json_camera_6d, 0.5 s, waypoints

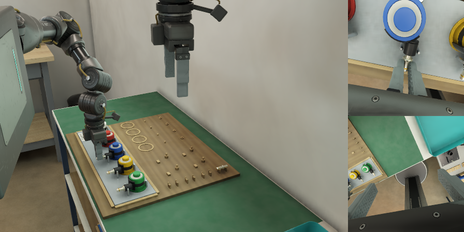R 3 -73 708, 1 91 42, 21 41 -89, 110. L -276 145 1280, 1 91 42, 44 37 -82, 9. Base. Camera 1539, -1 -91 -42
{"right": {"position": [0.003, -0.073, 0.708], "rotation": [0.979, -0.097, 0.181, 0.205, 0.408, -0.890], "gripper": 0.110}, "left": {"position": [-0.276, 0.145, 1.280], "rotation": [0.896, -0.198, 0.398, 0.444, 0.370, -0.816], "gripper": 0.009}, "base": [0.000, 0.000, 0.000]}

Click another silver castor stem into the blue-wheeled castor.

{"right": {"position": [0.004, -0.073, 0.707], "rotation": [0.979, -0.099, 0.180, 0.205, 0.408, -0.890], "gripper": 0.110}, "left": {"position": [-0.277, 0.145, 1.279], "rotation": [0.896, -0.201, 0.397, 0.445, 0.375, -0.813], "gripper": 0.000}, "base": [0.000, 0.000, 0.000]}
